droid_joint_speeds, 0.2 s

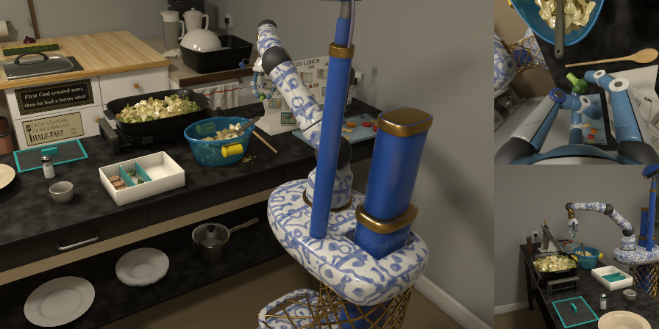R joints -16 46 -61 63 41 100 14, 560 -99 1054, -12 14 -98, 64 -74 -18, 35, tips 0 29 102, 20 11 148, -21 11 149. Torso joints 493. Base. Camera -768 911 1690, 71 -50 -50, -57 -82 2

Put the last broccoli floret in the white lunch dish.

[0.03, 0.01, 0.01, -0.02, 0.01, 0.01, -0.01, 0.86, 0.000, 0.000, 0.000, 0.000, 0.000, 0.000, 0.000, 0.000, 0.000, 0.000, 0.030, 0.273, 0.34]
